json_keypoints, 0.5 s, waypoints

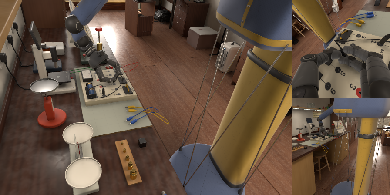R 614 -241 828, -62 49 -62, 75 59 -28, 0, tips 0 -11 159, 15 13 162, -15 2 157. Base. Camera 733 730 1431, -24 -77 -59, -97 23 9
{"arm": {"points": [688.1, -299.7, 902.0, 606.4, -247.3, 830.7, 621.5, -235.4, 825.0], "thumb": [0.0, -10.9, 159.3], "index": [15.2, 13.0, 162.1], "middle": [-15.2, 2.3, 157.0]}, "base": [0.0, 0.0, 0.000]}

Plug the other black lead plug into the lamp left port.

{"arm": {"points": [689.3, -297.6, 907.8, 613.8, -249.5, 827.3, 629.3, -238.0, 822.0], "thumb": [0.0, 4.7, 147.8], "index": [15.2, -4.6, 151.5], "middle": [-15.2, -4.6, 152.8]}, "base": [-0.1, -0.1, 0.000]}
